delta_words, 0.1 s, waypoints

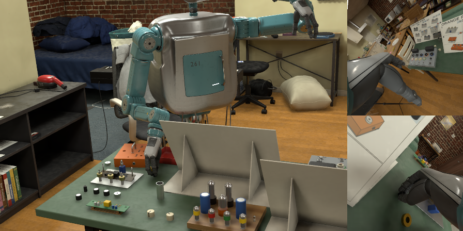R -122 788 1716, 0 100 0, -40 0 -92, 5, tips 14 35 124, 24 55 126, 6 55 125. L 515 314 1960, 0 100 0, -41 0 91, 96, tips 15 12 123, 21 -106 124, 4 -106 125. Base. Camera 807, -2 31 95, 100 6 0

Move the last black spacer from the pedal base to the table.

R left 1 tipaway 0 open 4t500497500i500502500m500502500 L away 1 B500500500
